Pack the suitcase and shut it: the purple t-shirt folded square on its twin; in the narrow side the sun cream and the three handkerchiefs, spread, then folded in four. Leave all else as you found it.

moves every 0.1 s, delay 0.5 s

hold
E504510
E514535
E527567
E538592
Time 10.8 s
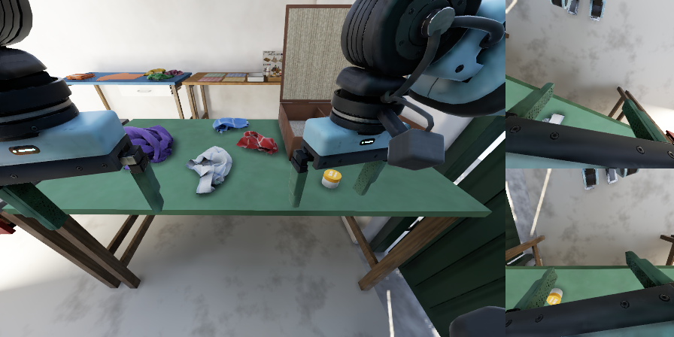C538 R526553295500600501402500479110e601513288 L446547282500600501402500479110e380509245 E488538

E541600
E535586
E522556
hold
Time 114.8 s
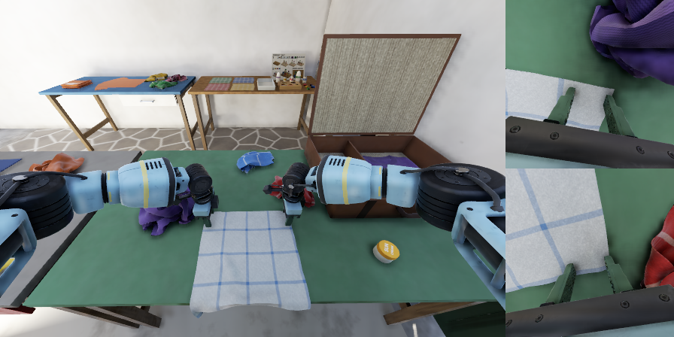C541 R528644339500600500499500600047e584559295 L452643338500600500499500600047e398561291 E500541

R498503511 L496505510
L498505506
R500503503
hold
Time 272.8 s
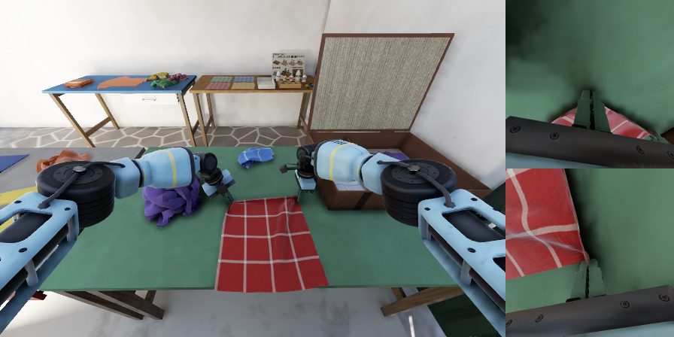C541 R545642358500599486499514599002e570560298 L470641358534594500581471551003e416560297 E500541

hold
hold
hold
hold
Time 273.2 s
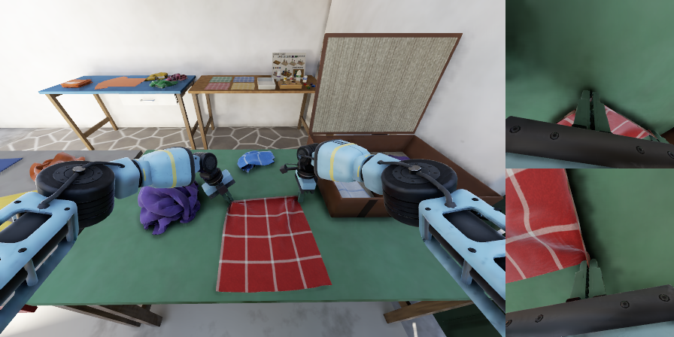C542 R545642357500599485499515599002e570559296 L470642357534594499581471551003e416559295 E500541

hold
R500500500502500500510 L500500499500498502508
R500501501504500500520 L500501501499495505519
R500501501505500500500 L500501501498494506500
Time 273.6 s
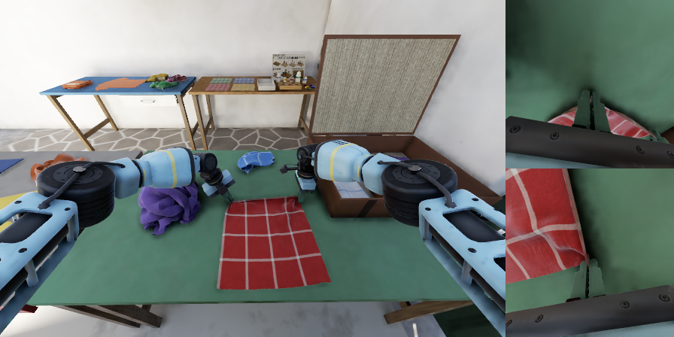C541 R545642358500599486499514599002e570560298 L470641358534594500581471551003e416560297 E500541

R500501501505500500500 L499501501499494506504
R500501504506500500500 L497501503501492505500
R500500509507500500503 L495501506502490504500
R501500513507500500500 L492501510503488504500
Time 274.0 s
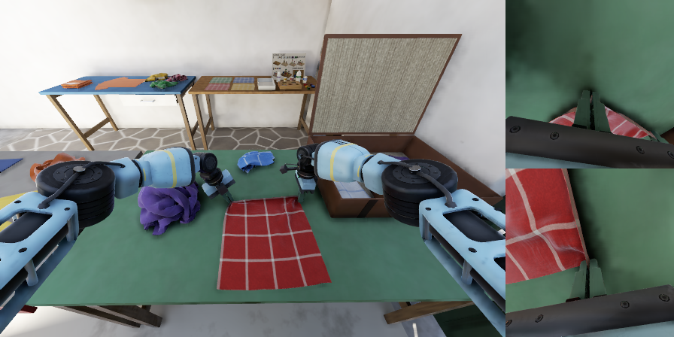C541 R545642358500599487499513599008e570559298 L470641358533594500581472552005e416560297 E500541

R502500515507500500500 L491501514504488505503
R501500513508500500500 L492501512504488505500
R500500510507500500505 L494500509503488504503
R500496505504500500500 L496496504501487504500
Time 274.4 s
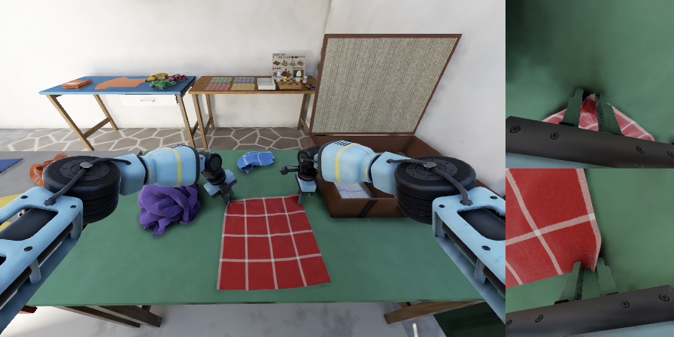C541 R545643359500600495499505600022e575557297 L469642359525597503577479560023e419557298 E500541

R500492500501500500503 L499491501499486505504
R500487497499500500500 L501486498497485505500
R500485496498500500503 L502483497497485504503
R499485495498500500500 L501484496497485504500
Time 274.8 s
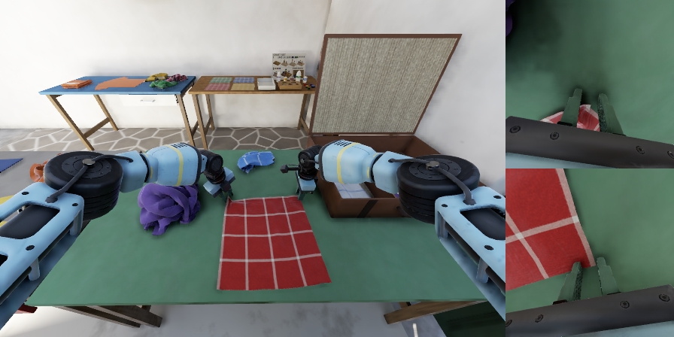C541 R545642364500600507499493600025e576556297 L466642363517598512566480572026e420555298 E500541

R499487494498500500500 L501488496497484504500
R498490494498499500500 L504492494496485503500
R498493493497499500503 L505495492496485501503
R498495492497499500500 L506497490495485499500
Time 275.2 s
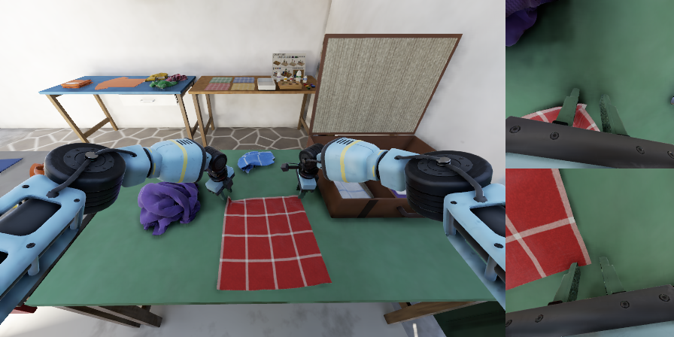C541 R546639365500600509499491600033e578554297 L465638364507599513551485585033e423551299 E500541

R498496492497498500500 L507498489495485499500
R499497492497498500500 L507499490495485499500
R499498493497499500500 L505499491496486499500
L502500495497491500500
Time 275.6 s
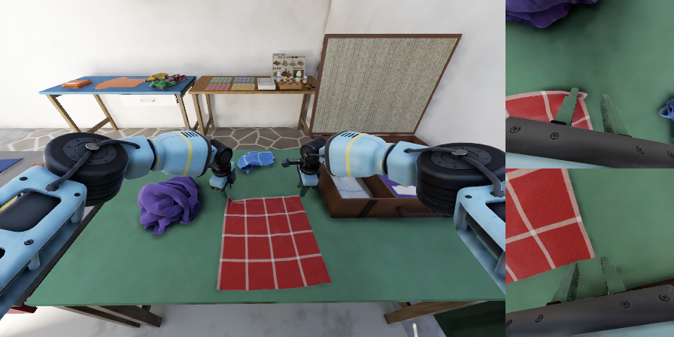C541 R545634363500600507498493600036e580550297 L466633362500600509530491595036e426547299 E500541

hold
L501501500500500500500
hold
hold
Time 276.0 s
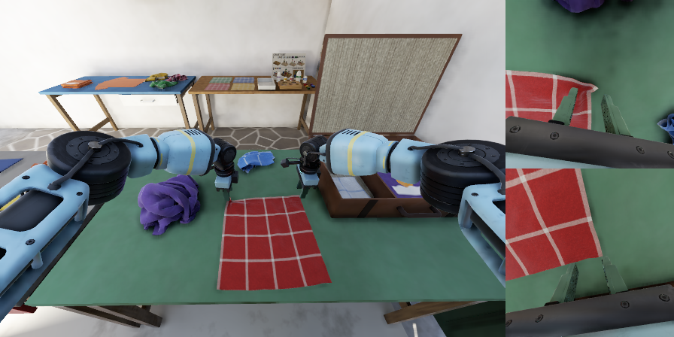C541 R544632359500600502496498600039e581548297 L469632358500600502507498600039e428547299 E500541

R500508503499499500500 L500508499500499500500
R499517505 L500516498500497500500
R498521505500499500500 L501521498500497500500
R499520505 L501519499500497500500
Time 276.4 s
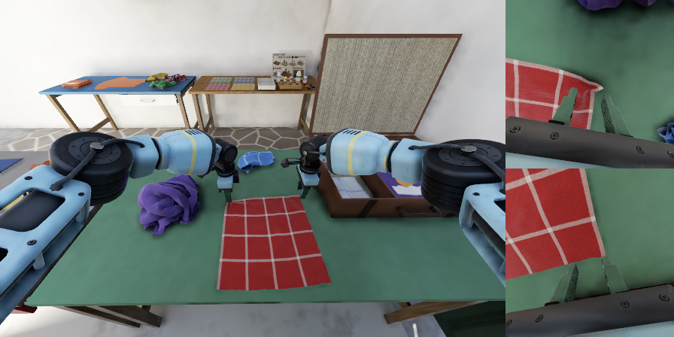C541 R544631358500600501496499600039e581548296 L469632356500600500499500600039e428547299 E500541

R500517503 L501516499
R500514501 L501513499500499500500
R500510501 L501509500500500500497
R500508500 L500507500500500500496
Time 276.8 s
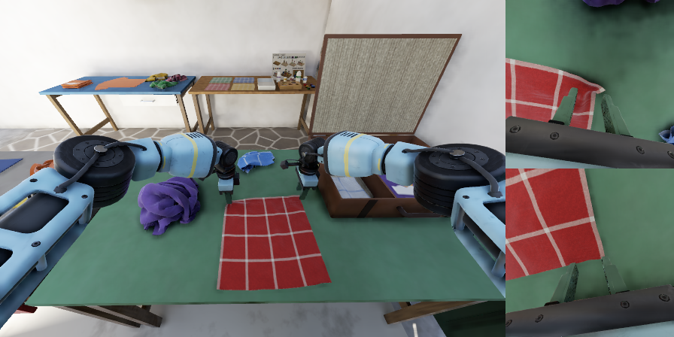C541 R544635359500600499495501600039e579552297 L469635356500600500497500600039e429549299 E500541

R499505500500499500497
hold
hold
hold
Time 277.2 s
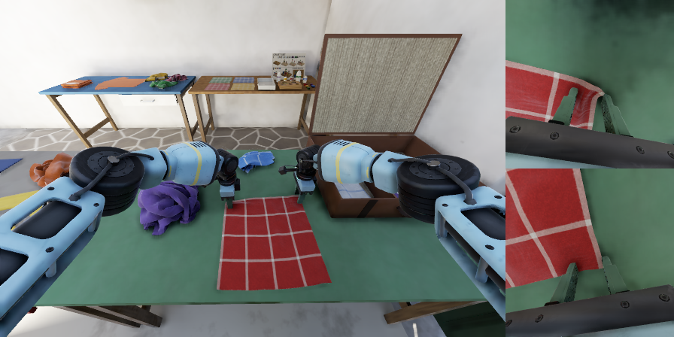C541 R544642361500600500494500600039e575557297 L470642356500600500494500600039e430554299 E500541

L499505499499500500503
hold
hold
hold
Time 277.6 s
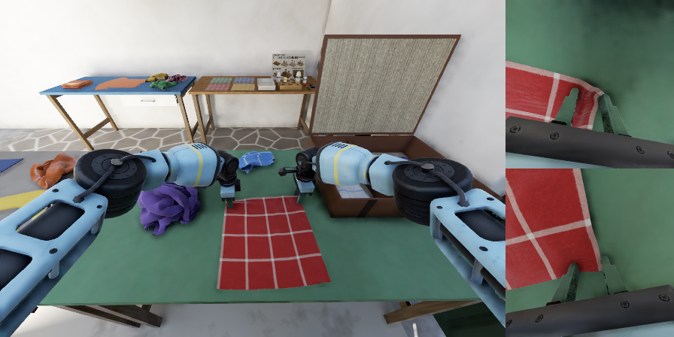C541 R544644361500600500494500600036e574558298 L470643357500600501494499600036e431555300 E500541

R500504498500500500495 L500505498499500500490
R500504497500500500490 L500505496499500500490
R500504495500500500490 L500505495499500500490
R501504494499500500490 L499505493499500500490
R501504494500500500490 L500505492499500500490
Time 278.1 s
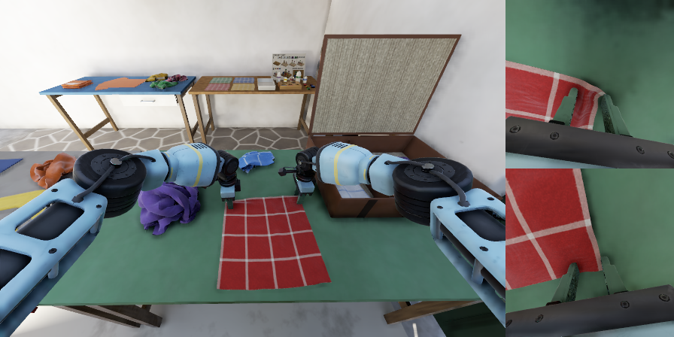C541 R544644361500600500494500600036e574558298 L470643356500600501494499600039e431555299 E500541

R501504494500500500490 L500505493499500500491
R501504494500500500490 L500505494
R501504495499501500492 L500505495499501500495
R501504496499501500495 L499505495499500500495
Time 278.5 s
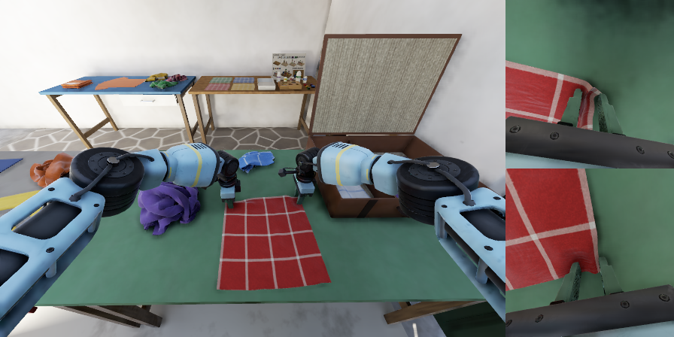C541 R544644360500600500493500600026e576557298 L470643355500600501494499600020e430554299 E500541

R501504497 L499505497
L499505497
R501504498
L499504498
